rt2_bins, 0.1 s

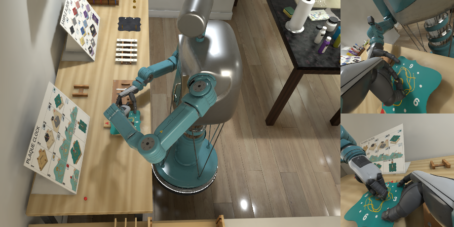R 393 65 36, 0 83 -55, 100 1 0, 50, tips 17 -1 124, 16 94 126, 5 35 76. L 392 126 27, 0 1 -100, 26 97 1, 6, tips 18 -32 107, 18 -62 108, 6 -44 64. Base. Camera 313 1066 1333, -9 -60 -79, -100 4 8

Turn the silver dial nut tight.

0 128 128 128 128 128 128 121 128 128 128 128 128 128 128 128 128 128 128 128 128 128 88 255 128 128 128 128 128 128 128 128 128 128 128 128
